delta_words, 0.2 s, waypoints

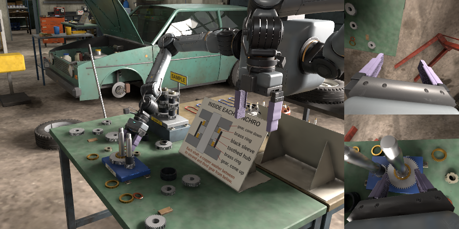R -197 643 1360, -45 76 -46, -72 0 70, 68. L 208 286 764, 0 100 0, 56 0 -83, 94. Base. Camera 732, 0 34 94, 100 -1 0

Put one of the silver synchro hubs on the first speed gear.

R right 24 up 15 away 8 ccw 7 open 4 L right 0 B500500500
